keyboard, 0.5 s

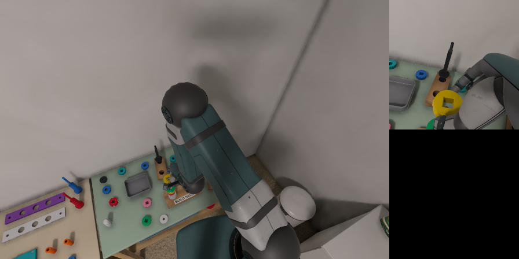R -118 824 373, -42 90 -6, -13 0 99, 26, tips 15 18 125, 15 74 125, 7 44 63. Base. Camera 1055, 0 78 63, 100 0 0

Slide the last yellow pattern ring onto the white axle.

> a1 f60 q1 l1 x15
